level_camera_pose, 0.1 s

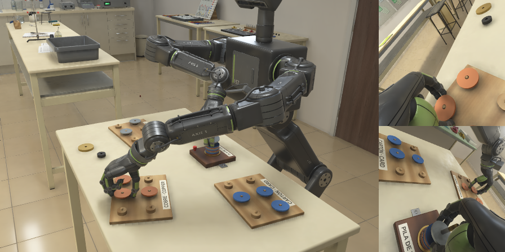R 82 538 1141, -1 100 -3, -39 -3 -92, 36, tips 15 22 124, 23 72 125, 6 72 125, -9 41 62, -21 40 55. L -186 578 881, -3 100 3, 98 3 -22, 46, tips 15 -16 125, 23 -77 126, 7 -77 126, -10 -40 66, -21 -39 59. Base. Camera 605, 0 39 92, 100 0 0
R521634535499600497461497408036t500500500i500500500m500500500r500500500l500500500 L453644470497600503598503478046t500500500i500500500m500500500r500500500l500500500 B500500500

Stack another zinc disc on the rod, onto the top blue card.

R521636536499600497461497408046t500494500i500507500m500507500r499500501l500499502 L453644470497600503598503478041t500497500i500502499m500502499r499500500
